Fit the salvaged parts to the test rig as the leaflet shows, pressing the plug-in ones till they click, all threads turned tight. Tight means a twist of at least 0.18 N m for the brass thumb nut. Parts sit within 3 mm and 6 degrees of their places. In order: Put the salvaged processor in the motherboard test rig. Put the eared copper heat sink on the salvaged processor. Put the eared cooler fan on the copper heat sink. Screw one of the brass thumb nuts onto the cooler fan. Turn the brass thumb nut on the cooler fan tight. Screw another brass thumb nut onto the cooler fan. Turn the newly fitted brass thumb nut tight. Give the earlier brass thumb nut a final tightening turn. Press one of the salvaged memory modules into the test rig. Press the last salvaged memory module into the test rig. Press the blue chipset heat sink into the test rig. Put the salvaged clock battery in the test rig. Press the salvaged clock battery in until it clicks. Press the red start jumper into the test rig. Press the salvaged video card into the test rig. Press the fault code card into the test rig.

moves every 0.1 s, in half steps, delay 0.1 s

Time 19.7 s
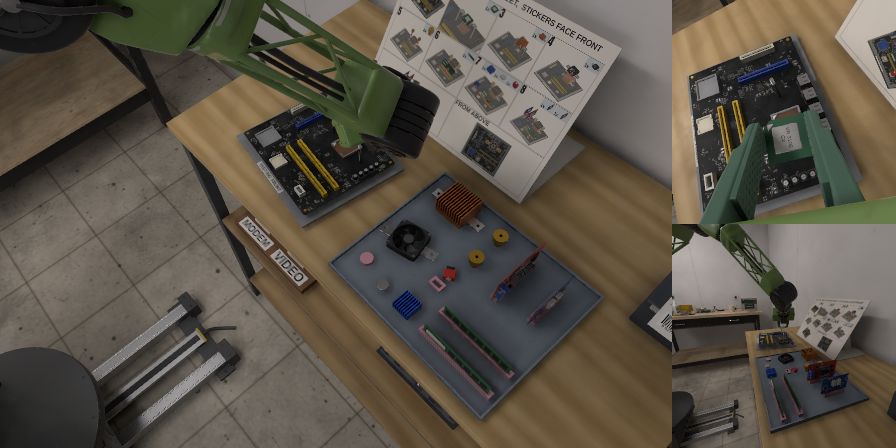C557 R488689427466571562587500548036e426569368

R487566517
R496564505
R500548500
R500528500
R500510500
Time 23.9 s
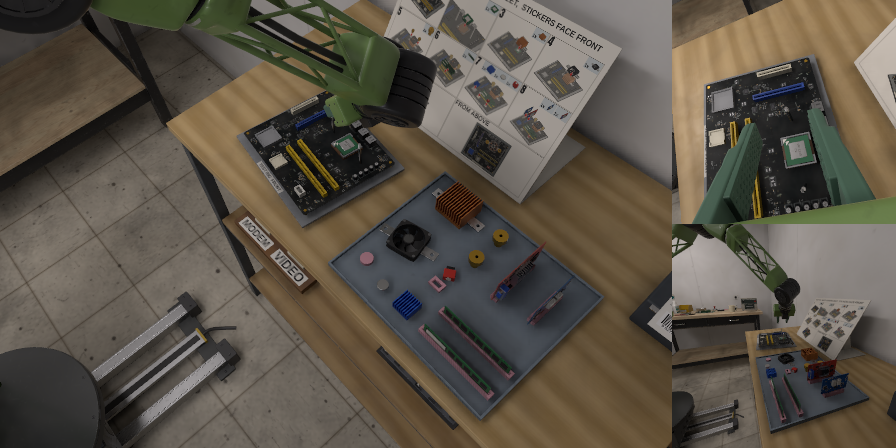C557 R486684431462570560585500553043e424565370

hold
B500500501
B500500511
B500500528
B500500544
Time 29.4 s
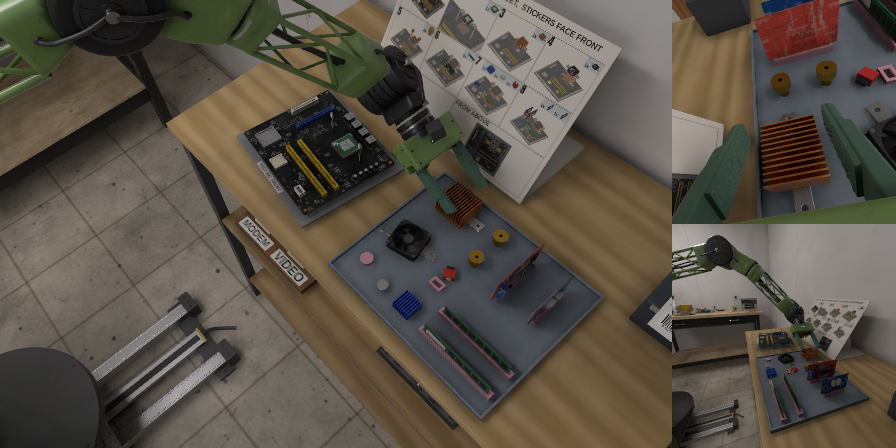C557 R541705387554553435423500436067e425596395

R500522500
R500510500
hold
hold
hold
R500500500500500500460
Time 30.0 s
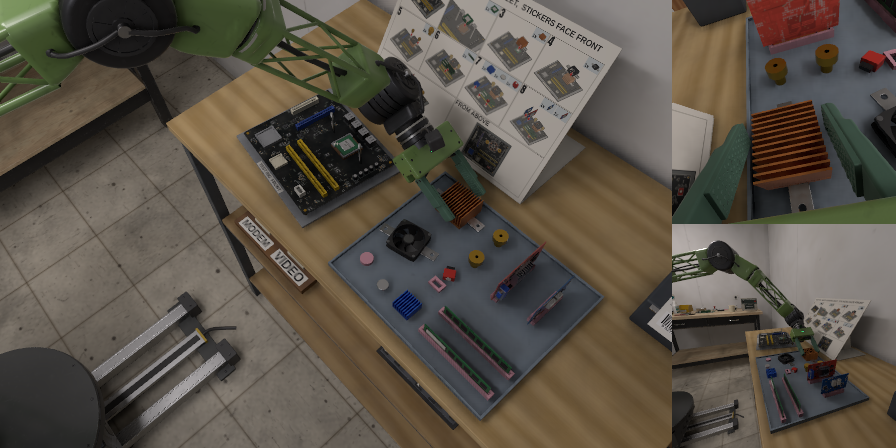C557 R541708387555553435423500436067e426599395

R500500500500500500460
R500500500500500500460
R500500500500500500460
R500500500500500500490
R500500500500500500490
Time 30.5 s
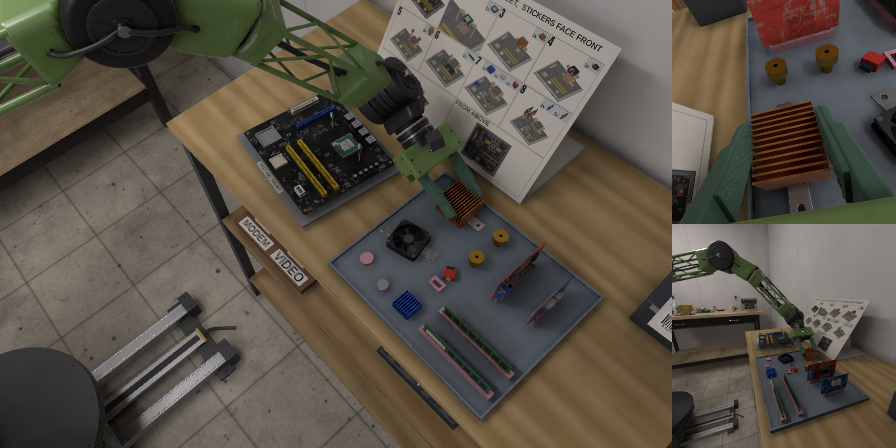C557 R541708387555553435424500436055e426599395

R500500500500500500490
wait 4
R500492500
R498480501
R495458503
R488442507
R471434522500502500500
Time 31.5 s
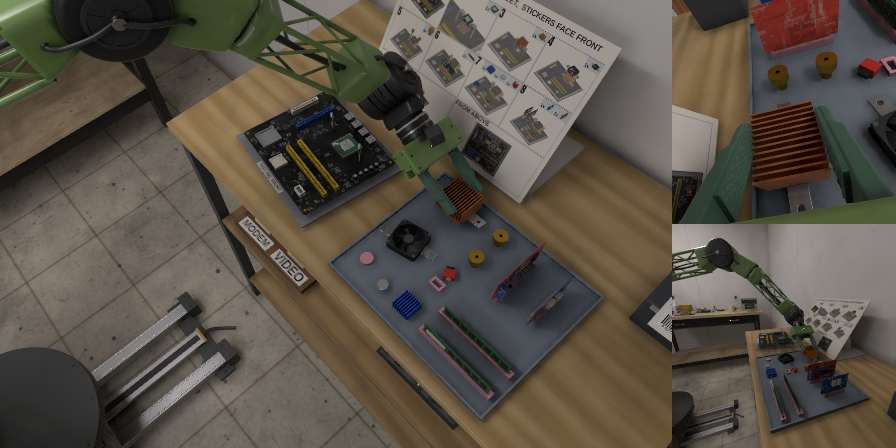C557 R541702387555553435424500435055e424591395

R450436537500504500500
R427452553500506500500
R413468561498508501500
R407476567498508501500
R406478569500508500500
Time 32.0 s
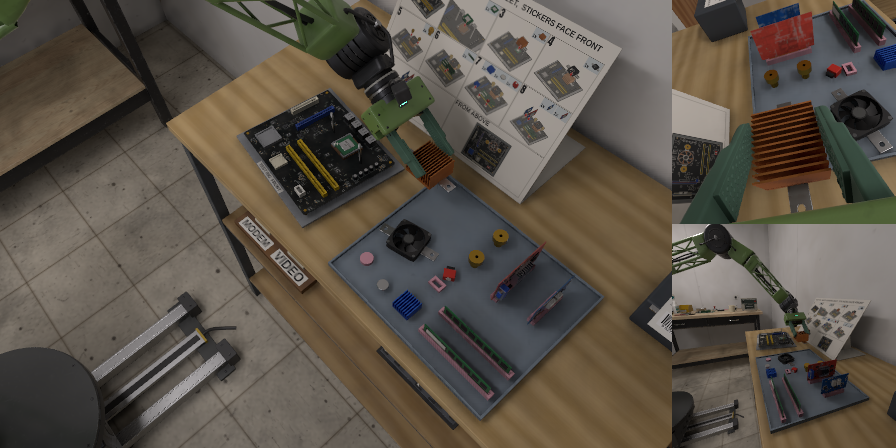C557 R523689400552553433421500439055e413575406

R404478569500508500500
R405478568498510501500
R409482563498508501500
R420488557500508500500
R441502542
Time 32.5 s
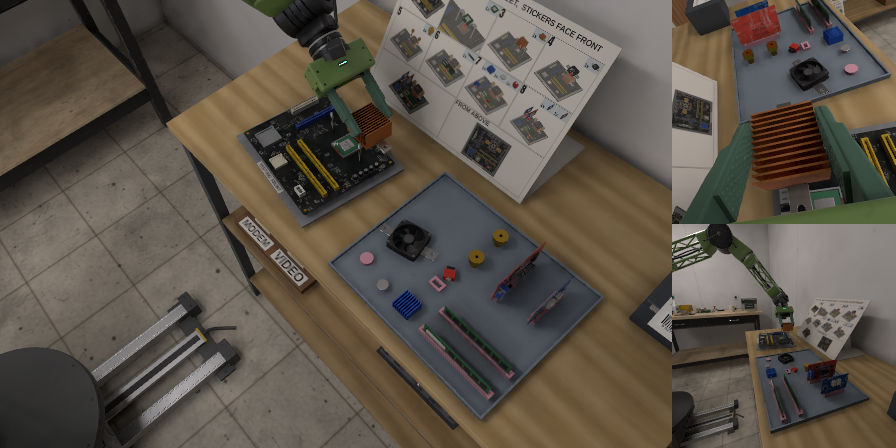C557 R498684418547553430417500444055e401565420

R466518525
R485524509500502500500
R495518503
R499508503
hold
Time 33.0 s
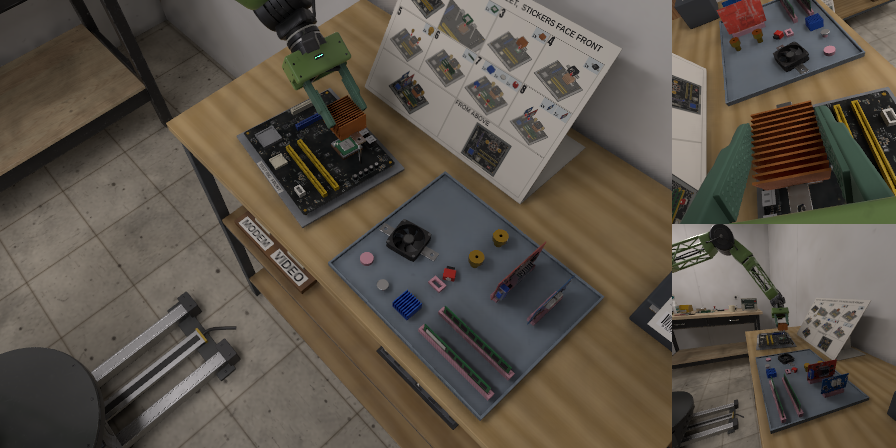C557 R491688423545553429415500447055e400568424

hold
hold
R499502498
R498506497
R499510498
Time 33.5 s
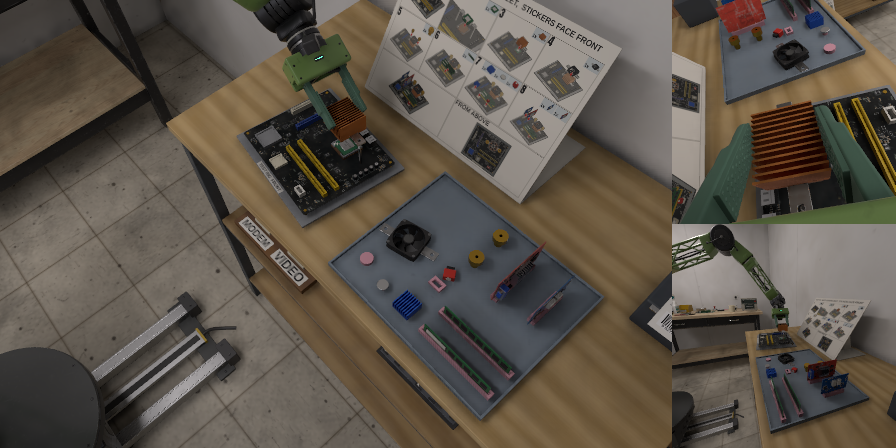C557 R491689423545553429416500446055e400568424

R500510500
R500508500
R500508500
hold
hold
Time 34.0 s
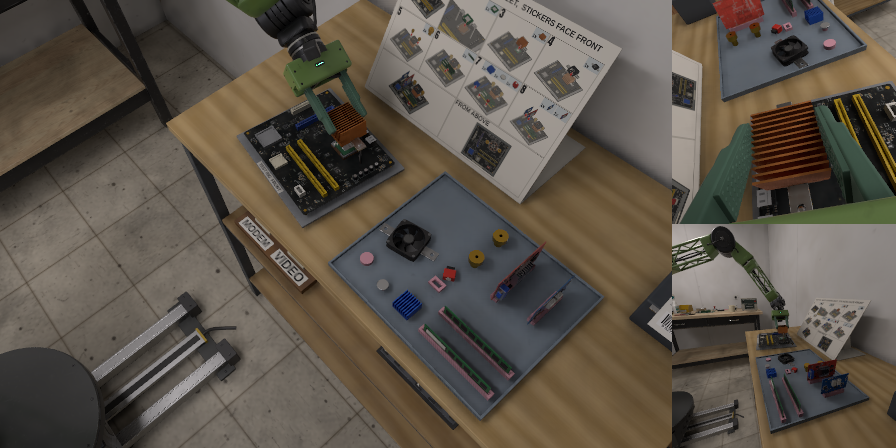C557 R491691423545553429416500446055e400570424

hold
R498510501
R498524501
R500534500
R500532500
R500524500
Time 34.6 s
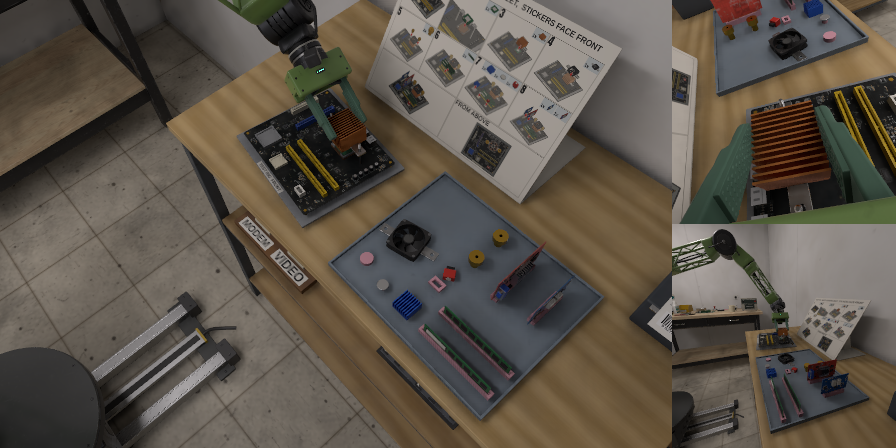C557 R491697423545553429415500447055e402575425

R500518500
R500514500
R500508500
hold
R500498500
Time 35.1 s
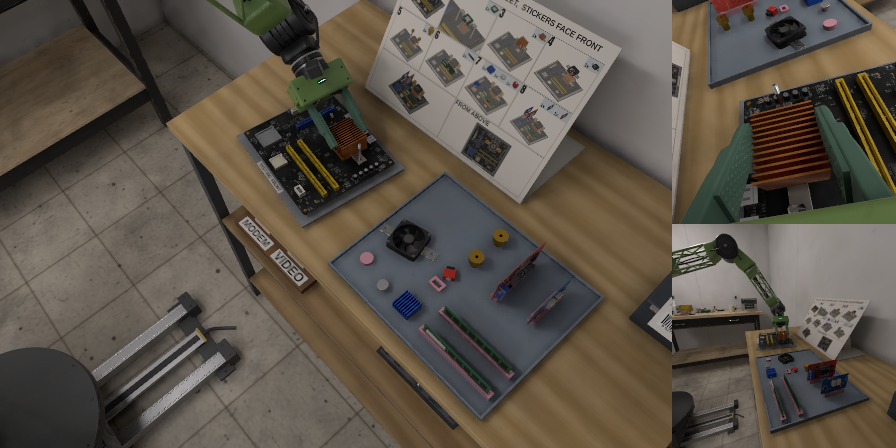C557 R491701423545553429416500446055e403578426

hold
hold
R500500500498500501516
hold
R500500500500500500500
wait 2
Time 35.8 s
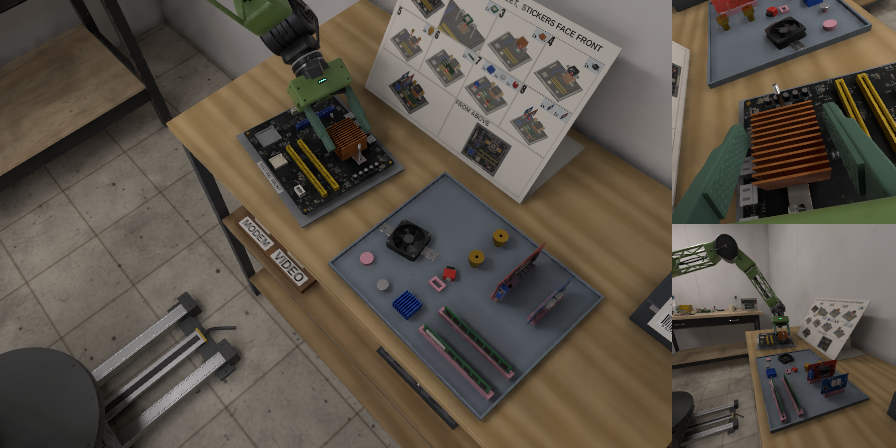C557 R491701422545553428416500446071e403578426

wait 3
R500492500
R500480500
R501458497
R504442491
R512434474500496500500
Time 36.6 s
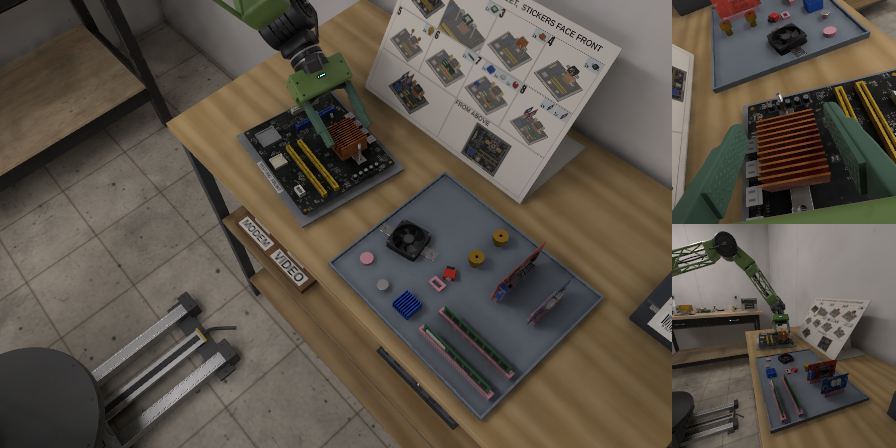C557 R491695422545553428416500446071e401571424

R524436453500492500500
R539454428500486500500
R551478409500480500500
R556492399500478500500
R555498397500476500500
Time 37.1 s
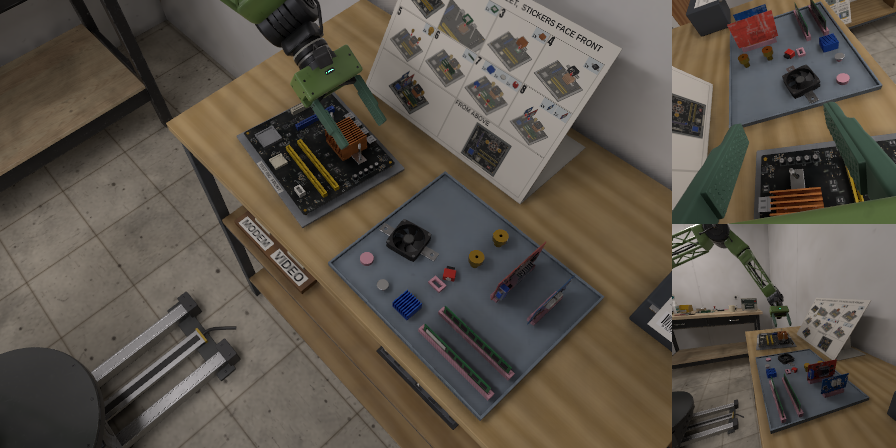C557 R501683404554553435423500436071e405558407

R555500400500474500500
R553506406500476500500
R545522420500480500500
R534540436500486500500
R523556456
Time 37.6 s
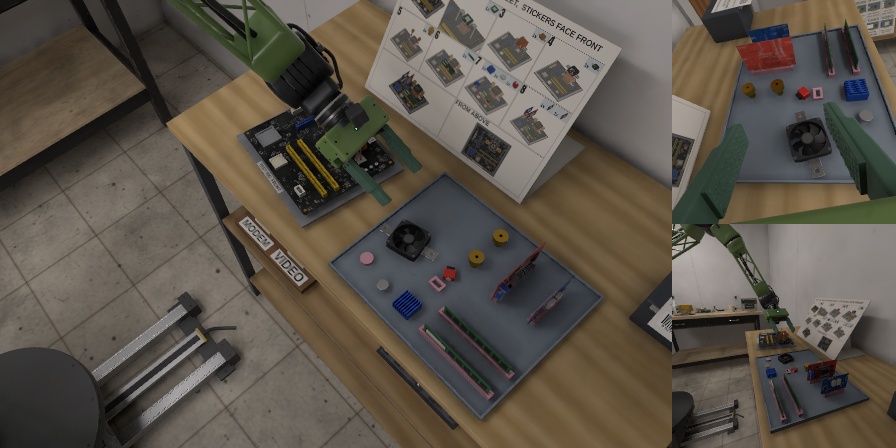C557 R515686379566553447438499421071e414557387

R514562473502498499500
R508548486
R504530491
R501514495500500500500
hold
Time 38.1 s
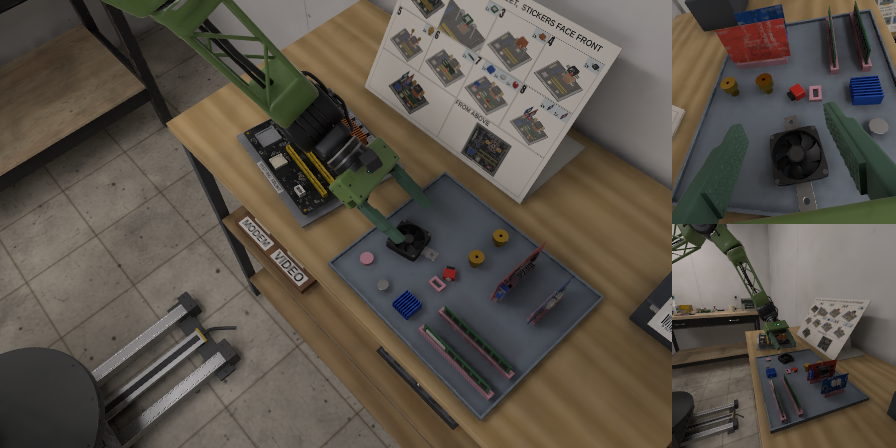C557 R518698373567553449440500420071e419565385

hold
hold
R500516500
R502534499
R502548499
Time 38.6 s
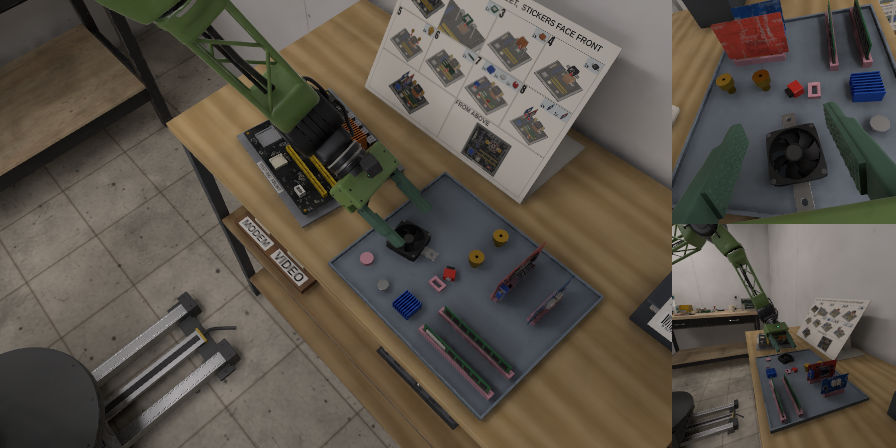C557 R518702372567553449440500420071e420569385

R500550500500498500500
R500540500
R500524500
hold
R500502500
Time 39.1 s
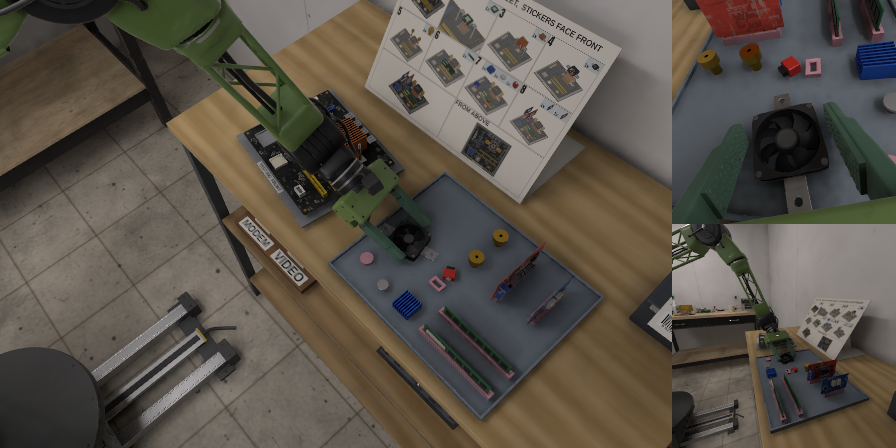C557 R518711372568553449440500420071e423575386

hold
hold
R500500500500500500460
R500500500500500500460
R500500500500500500460
R500500500500500500460
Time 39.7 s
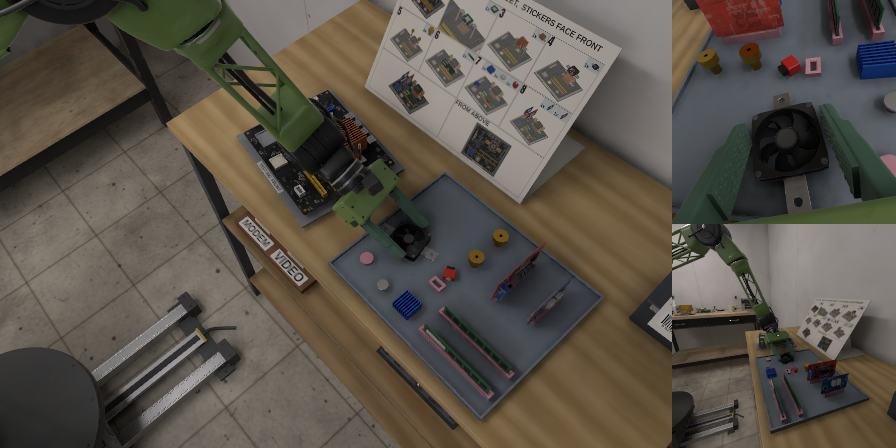C557 R518711372568553449440500420059e423576386

R500500500500500500490
R500500500500500500490
R500500500500500500490
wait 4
R500490500
R498476501
R497450506
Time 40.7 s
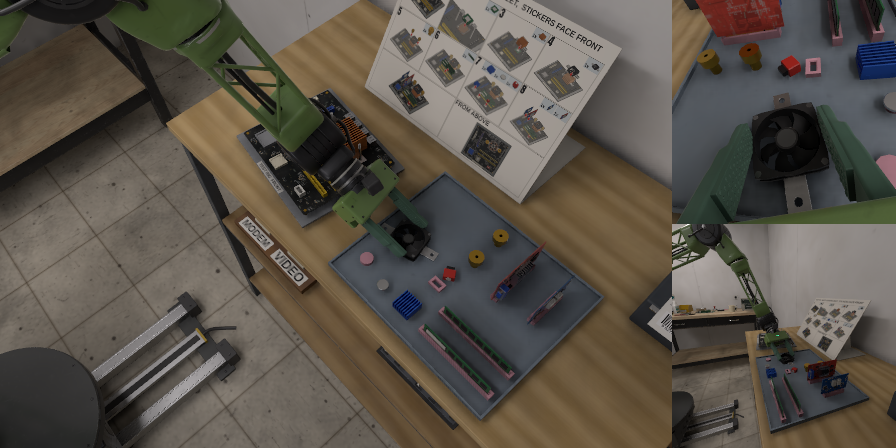C557 R518709372568553449440500420058e422574386

R491430517500502500500
R480424540500506500500
R467432566500510500500
R452452591498518501500
R443468604498524501500
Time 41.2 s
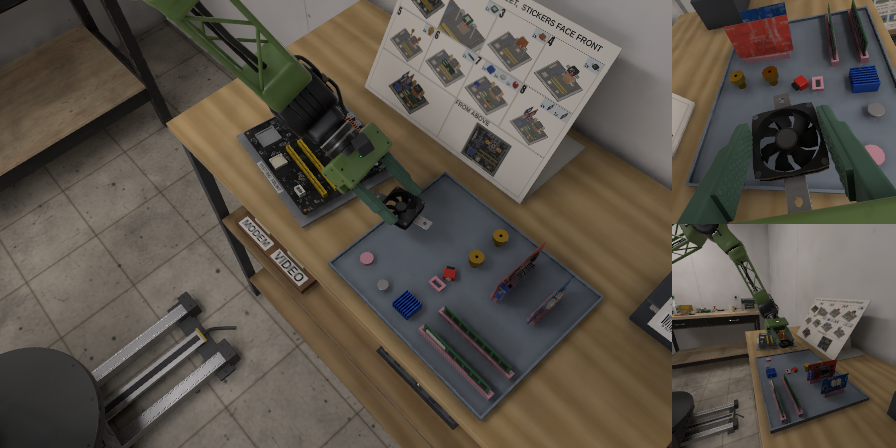C557 R512692383565554446436500423058e412560396

R438482611500526500500
R438484611499526498500
R440486610499524498500
R444490605500522500500
R456502579498518501500
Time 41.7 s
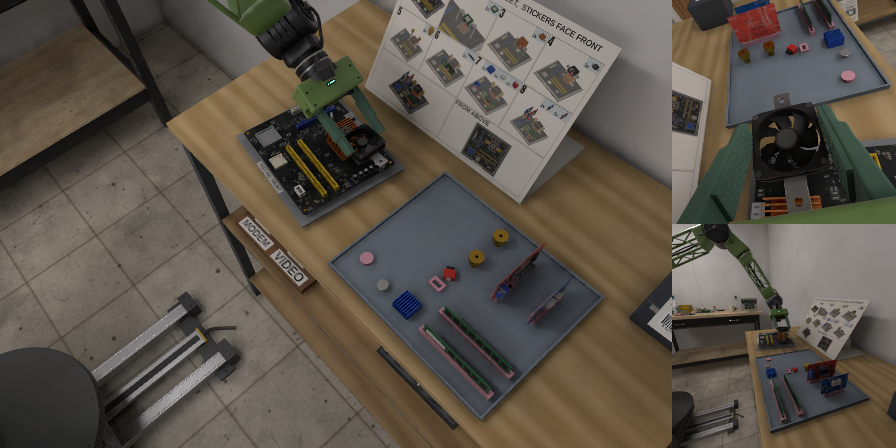C557 R496686414551553432420500440058e401564419

R471518552498512501500
R486526524500506500500
R495520508
R499510498
hold
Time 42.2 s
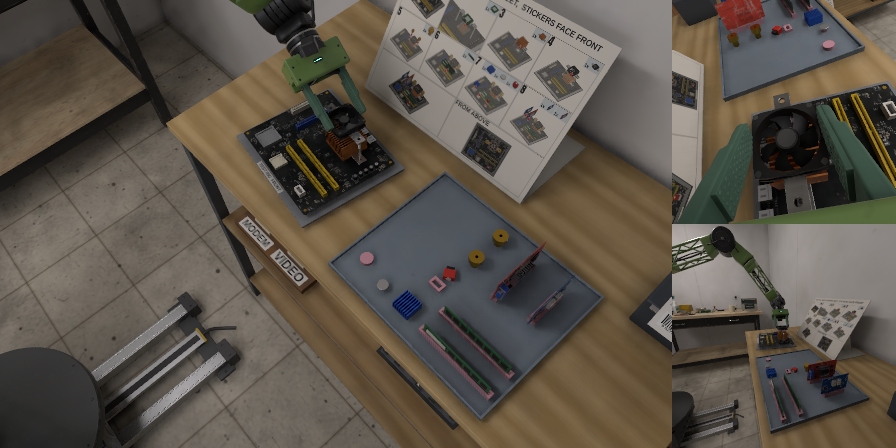C557 R490690424545553428416500446058e400569425

hold
R500500500
hold
R500504500
R502508499
R502512499
R500514500
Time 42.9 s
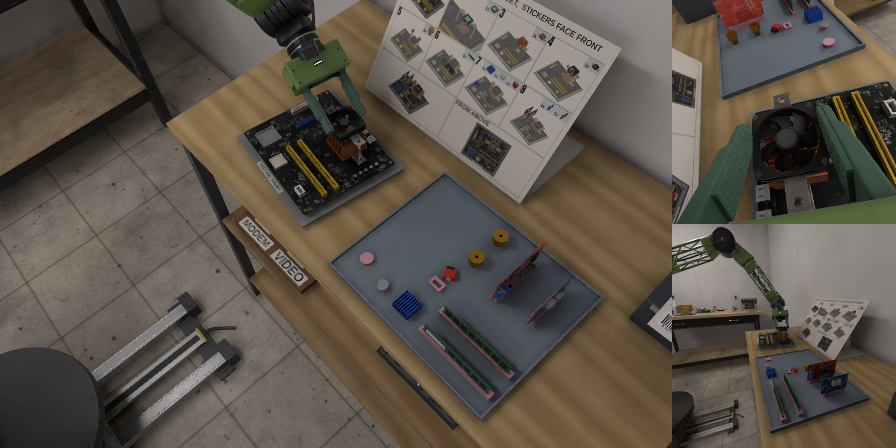C557 R490692423545553428416500446058e400571425

R500514500
R500516500
R500514500
R500510500
R500506500
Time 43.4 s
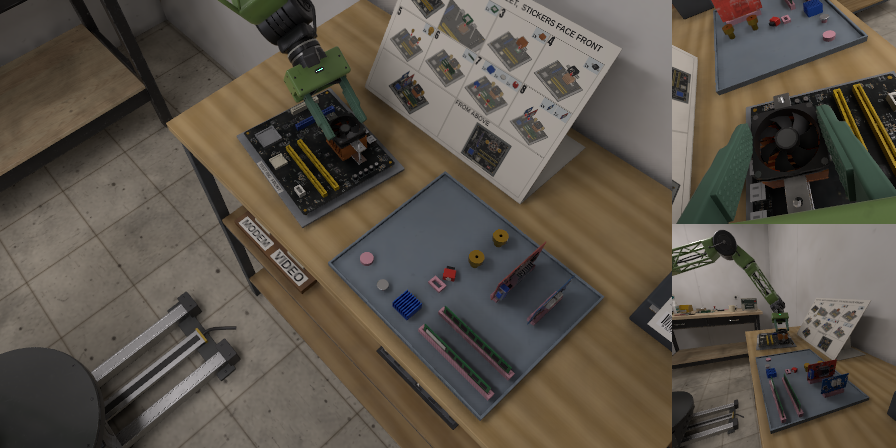C557 R490696423546553428416500446058e401574426

R500502500
hold
hold
R500500500500500500500
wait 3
R500500500500500500510
R500500500500500500507
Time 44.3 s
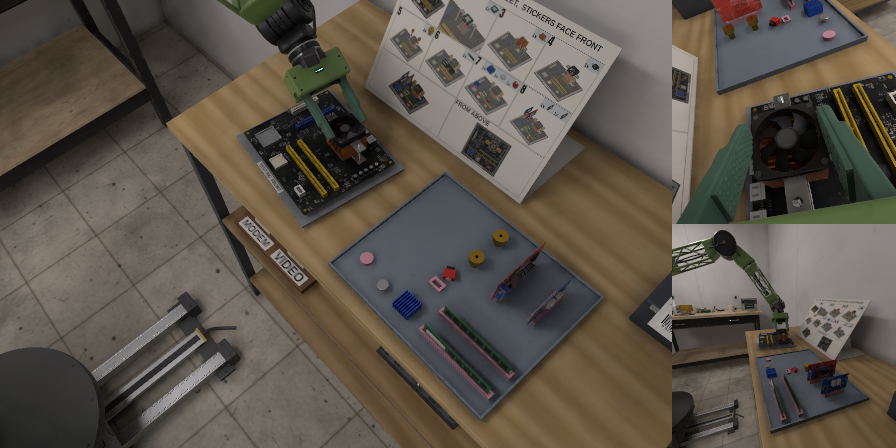C557 R490696423546553428416500446062e401573426

hold
hold
R500496500
R500486500
R500476500
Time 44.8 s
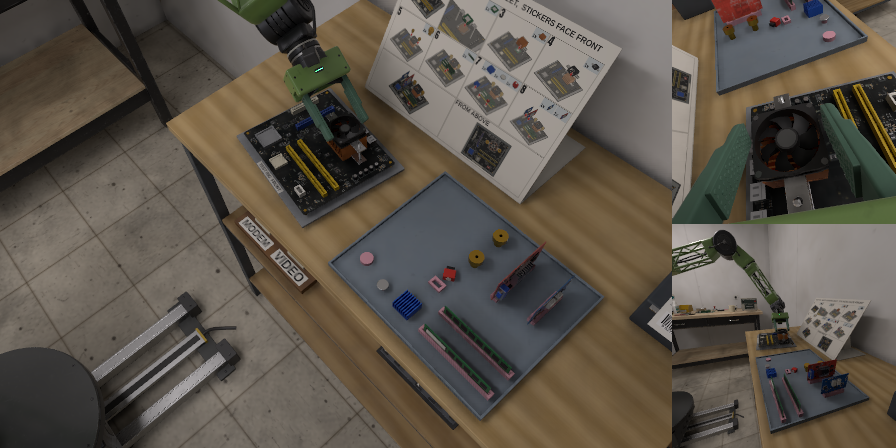C557 R490694423546553428416500446066e401572426

R502470499501502502500
R502472499
R500484500500500500500
hold
hold
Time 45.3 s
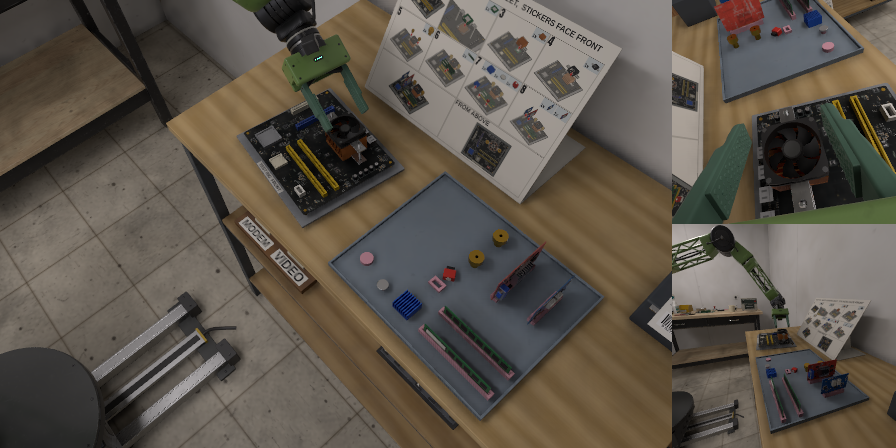C557 R490689424545553428415500447066e400568425

hold
R511502487504500502471
R525506471510498508500
R544512448520496514500
R559516430527496519500
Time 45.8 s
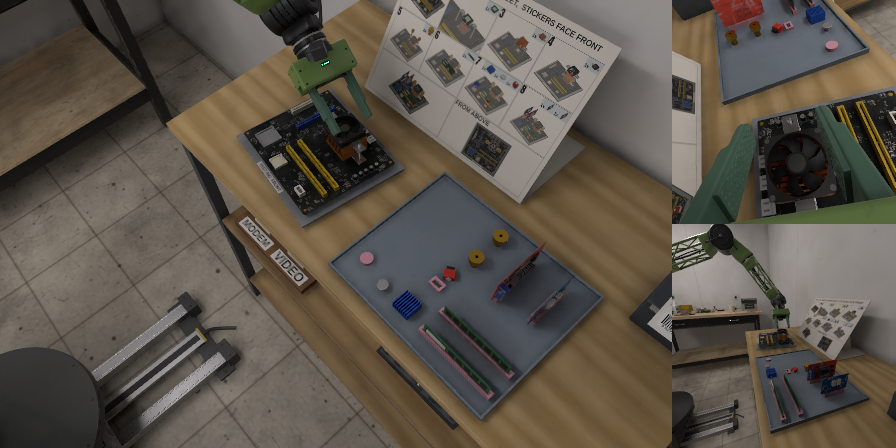C557 R496690417543561433416499446043e403566417

R569518420530496524500
R572520418533494525500
R574518417535494524500
R572516413535494524500
R571516416533494525500
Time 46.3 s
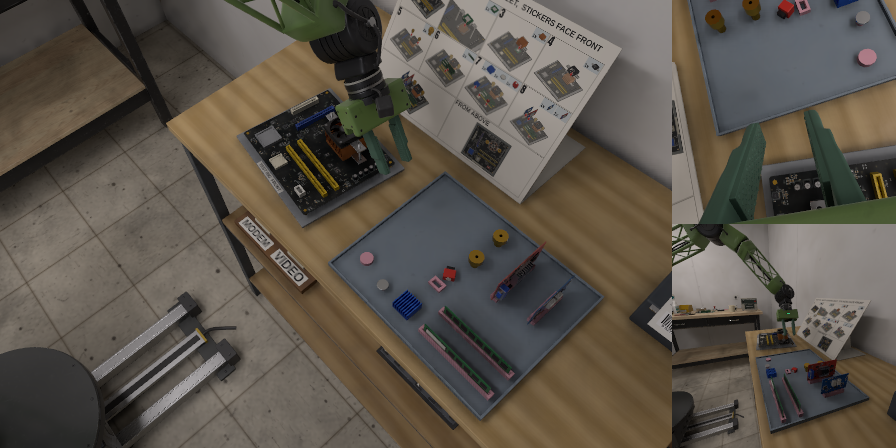C557 R515695394528586457419498441037e417564389

R572514418533494525500
R571514416535494524500
R569514417535494524500
R567512421532496523500
R563512430529496522500
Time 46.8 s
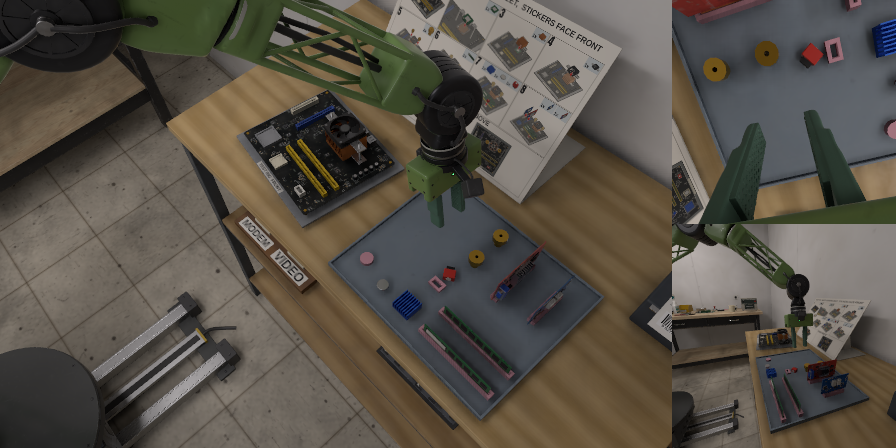C557 R534699371508599487422498437037e430579361

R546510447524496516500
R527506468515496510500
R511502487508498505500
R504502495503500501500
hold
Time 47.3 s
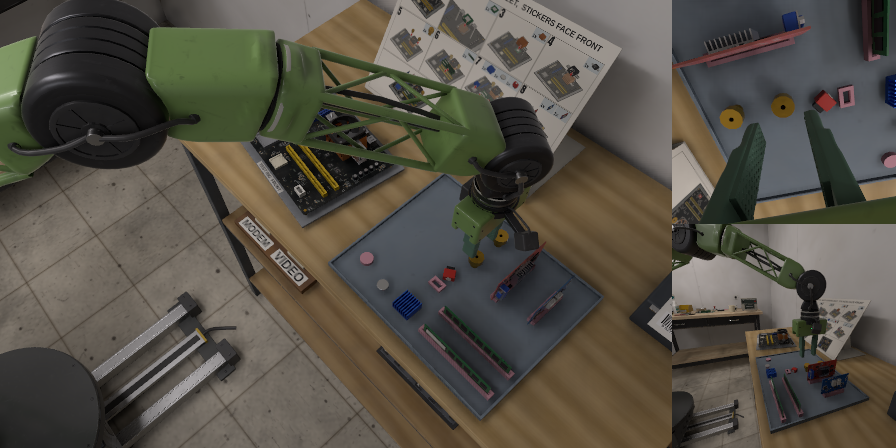C557 R541700363500600500424500435037e436592351

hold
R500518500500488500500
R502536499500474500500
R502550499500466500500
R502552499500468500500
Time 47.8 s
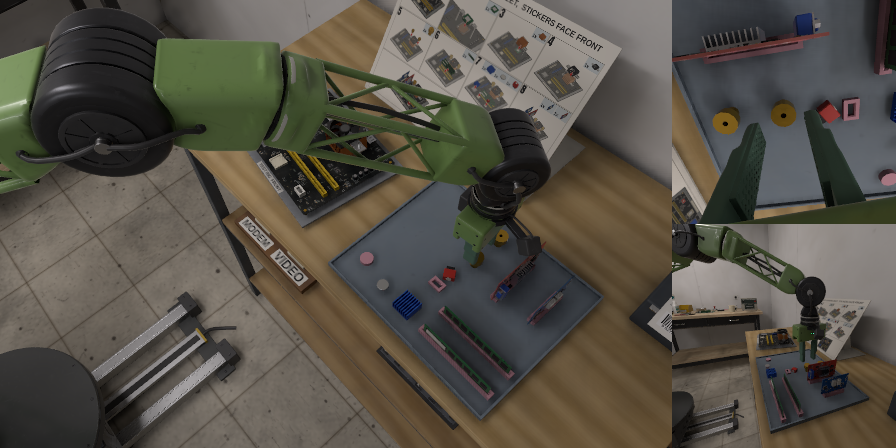C557 R542707363500600500436500423037e437597351

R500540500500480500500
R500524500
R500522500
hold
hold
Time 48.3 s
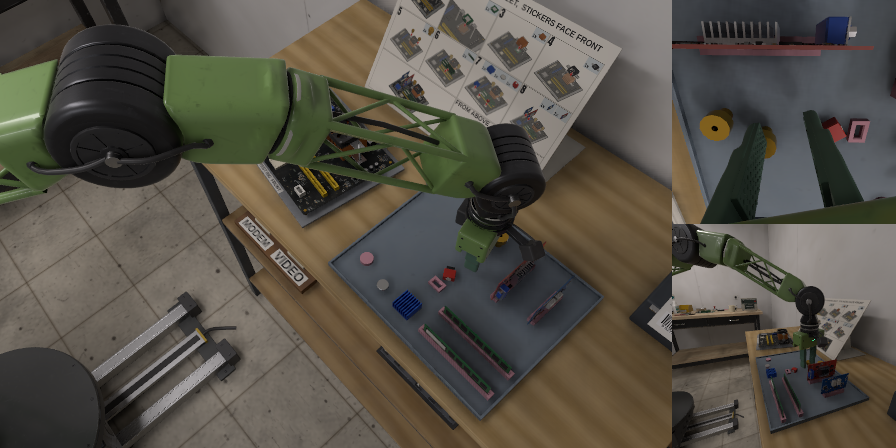C557 R542710363501600501443501418035e437600350

R497512499
R497502499497500502500
R499482505497494502500
R500462512498488501500
R502452522497478499500
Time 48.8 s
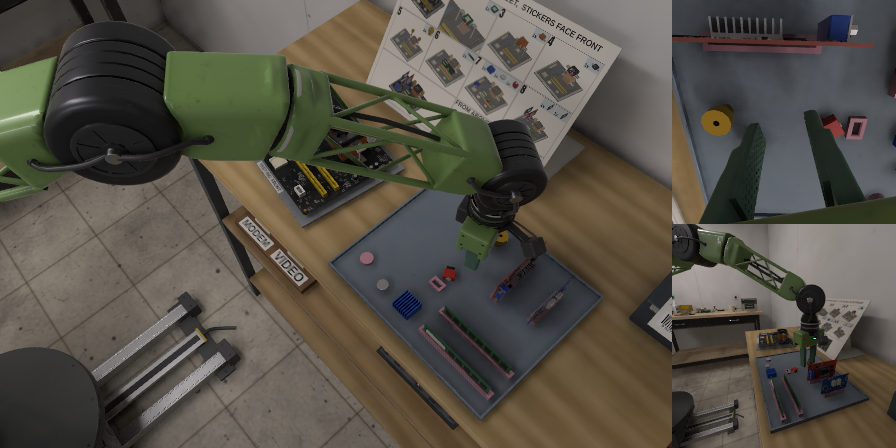C557 R542706364500600501447500415037e437597351

R503462528498470501500
R503480528500472500500
R501490518500480500500
R499494510500490500500
R500500504
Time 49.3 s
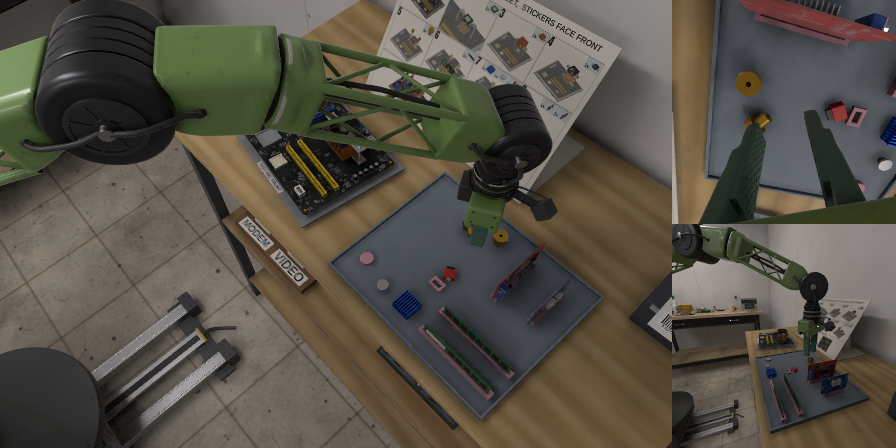C557 R542700370500600500466500406037e436595355

hold
hold
R500486500
R500472500
R500464500
R500468500
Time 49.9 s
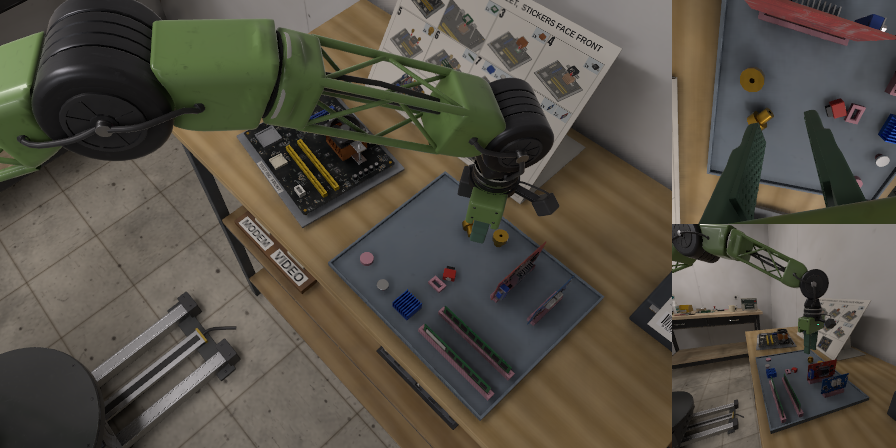C557 R542696370500600500466500406037e435592355

R500482500
hold
hold
R500500500
B500500499
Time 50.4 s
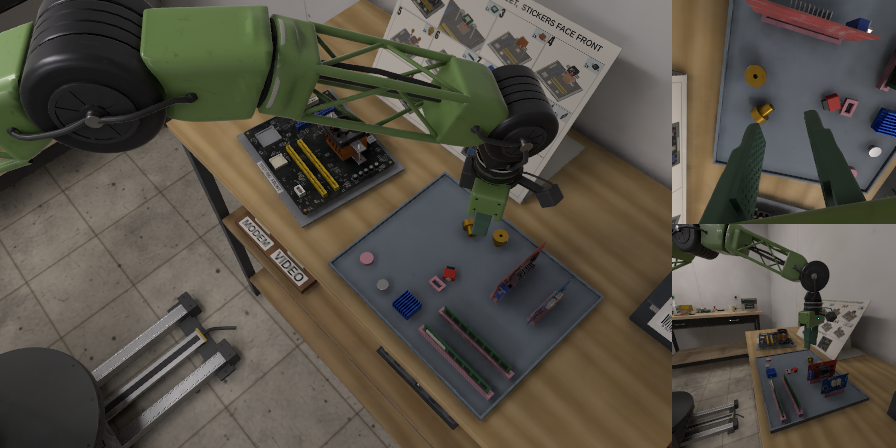C557 R542693370500600500466500406037e435590355

B500500489
B500500473
B500500461
B500500462
B500500476
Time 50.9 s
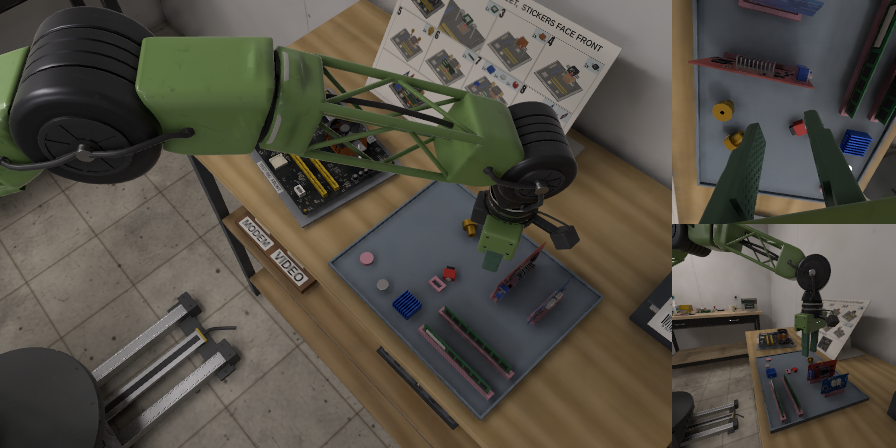C557 R545693344500600500458500409037e437590336

hold
hold
hold
hold
hold
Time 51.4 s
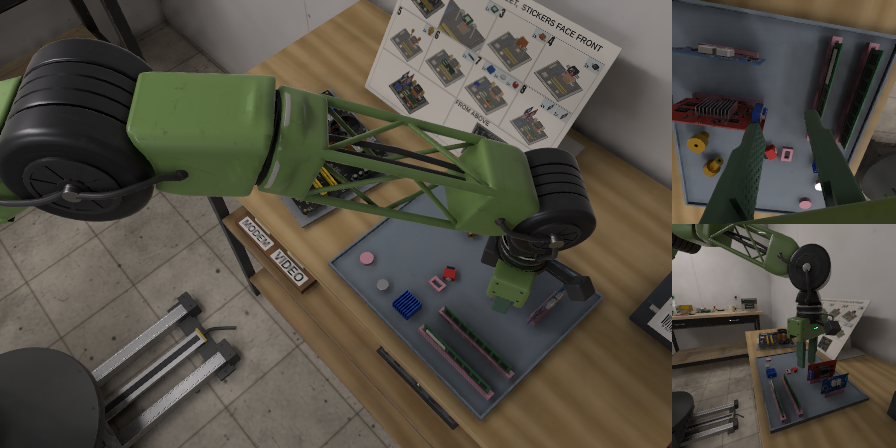C557 R546693337500600500455500410037e437590334

hold
R499500503498508501500
R500500507497520499500
R500502512496534500500
R498502515493548500500
